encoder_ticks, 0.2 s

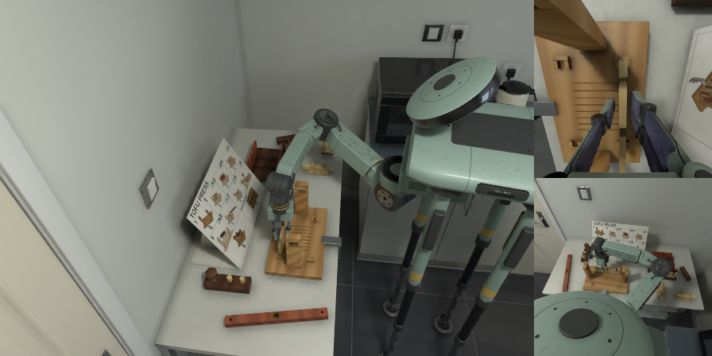R joints 35 107 -80 120 -71 89 -14, 585 192 82, 0 1 -100, 99 17 0, 25. Torso joints 609. Base. Camera 259 1049 1227, 28 -67 -69, -94 -33 -7
2445,3264,1133,3409,1245,3063,1891,25,609,0,0,2048

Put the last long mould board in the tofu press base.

2455,3282,1168,3391,1276,3089,1875,30,609,0,0,2048
